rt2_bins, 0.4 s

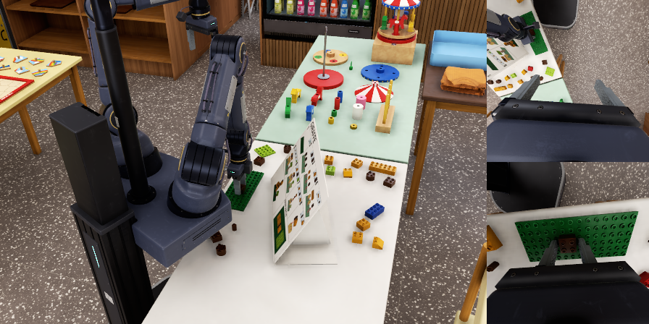R 328 -66 25, -1 0 -100, 92 39 -1, 42. L 416 162 457, 0 0 -100, 0 100 0, 110. Base. Camera -621 -1061 1118, 57 58 -58, 69 -72 -5

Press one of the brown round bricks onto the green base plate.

0 138 129 147 128 128 130 135 128 128 128 128 128 128 0 128 128 128
